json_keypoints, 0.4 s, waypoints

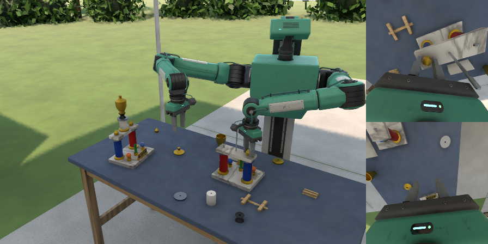R 559 -417 273, 0 0 -100, 94 -33 0, 44. L 524 -108 174, 0 0 -100, -75 -66 0, 31. Base. Camera 1739 16 869, -86 -30 -42, -32 95 -3
{"right": {"points": [558.9, -416.5, 393.4, 528.7, -406.2, 273.4, 588.7, -427.1, 273.3]}, "left": {"points": [523.8, -108.3, 293.7, 504.9, -124.4, 173.6, 543.1, -91.0, 173.8]}, "base": [0.0, 0.0, 0.000]}

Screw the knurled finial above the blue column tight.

{"right": {"points": [558.3, -415.9, 393.0, 527.7, -405.5, 273.0, 588.5, -426.6, 272.9]}, "left": {"points": [524.6, -108.5, 293.6, 508.9, -119.6, 173.6, 540.1, -96.4, 173.7]}, "base": [0.2, 0.6, 0.000]}
